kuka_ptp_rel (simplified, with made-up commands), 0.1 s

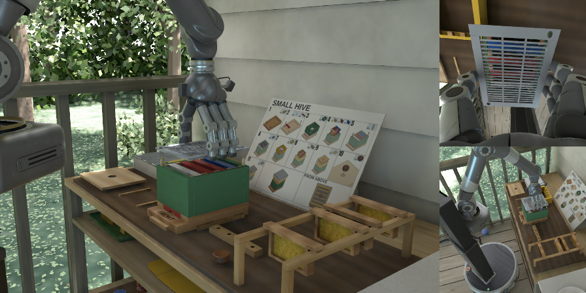R joints 34 25 6 113 -16 49 85, 490 -237 198, 0 0 -100, -56 -83 0, 141, tips 0 -84 177, 30 80 179, 0 80 179, -30 80 178. Torso joints 797. Base. Camera -542 -611 445, 93 30 -23, 30 -95 0

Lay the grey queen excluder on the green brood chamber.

PTP_REL {A1 0.07, A2 0.27, A3 -0.07, A4 0.29, A5 0.18, A6 -0.68, A7 0.08}
GRIP(126.2)
